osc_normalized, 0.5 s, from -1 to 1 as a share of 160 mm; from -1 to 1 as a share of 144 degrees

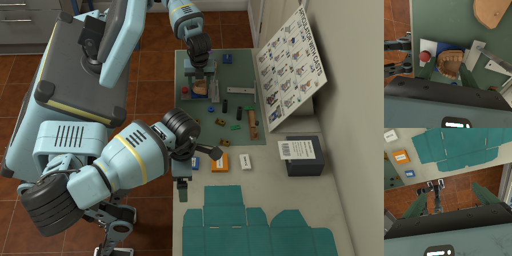R 375 -328 278, 0 0 -100, 0 -100 0, 110. L 437 241 44, 0 0 -100, 100 -1 0, 56. Base. Camera 397 -911 1206, 0 63 -78, 100 -2 -1

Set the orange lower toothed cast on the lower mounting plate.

[0.000, 0.000, 0.000, 0.000, 0.000, 0.000, -1.00, 0.002, 0.001, -0.051, 0.000, 0.000, 0.000, 0.16, 0.000, 0.000, 0.000]
